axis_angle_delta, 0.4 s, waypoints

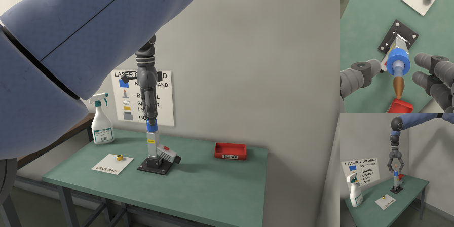R 645 -468 212, 0 0 -100, 100 4 0, 48, tips 0 -36 176, 15 35 178, -15 35 178. Base. Camera -152 -473 525, 93 -7 -36, -10 -99 -6

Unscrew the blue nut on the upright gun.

position: -0.1 -0.1 -2.2; rotation: 0.32 -0.43 -0.85 0.8; gripper: 4.8; thumb: 0.0 0.0 0.0; index: 0.0 0.0 -0.1; middle: 0.0 0.0 -0.1
